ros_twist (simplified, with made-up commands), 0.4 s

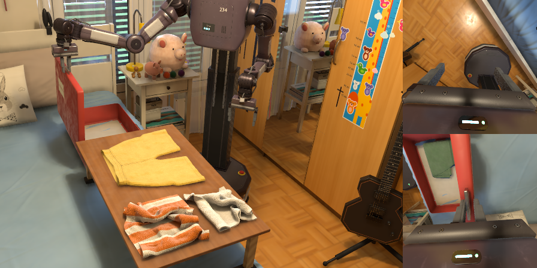R 498 -619 999, 1 -1 -100, 73 -68 2, 16. L 305 218 826, 0 0 -100, 0 -100 0, 110. Base. Camera 2079 562 1751, -83 -26 -49, -33 94 6

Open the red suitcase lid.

right_twist: {linear: {x: 0.031, y: -0.028, z: 0.003}, angular: {x: -0.05, y: -0.06, z: 0.00}}
right_gripper: {position: 0.016}
left_twist: {linear: {x: -0.001, y: 0.002, z: 0.000}, angular: {x: 0.00, y: 0.00, z: 0.00}}
left_gripper: {position: 0.110}
cmd_vel: {linear: {x: 0.000, y: 0.000}, angular: {z: 0.000}}
